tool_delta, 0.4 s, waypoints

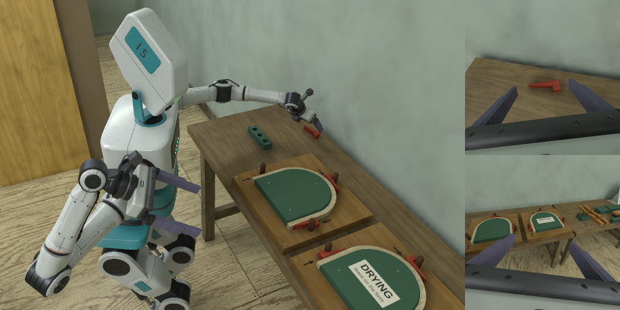R -71 754 729, 86 50 10, 7 8 -99, 128. L 395 1086 1619, 45 76 47, 72 0 -69, 122. Base. Camera 1157, 2 62 78, 100 -3 0

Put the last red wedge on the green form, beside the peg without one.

R500500500 L488501550502501497500 B500500500
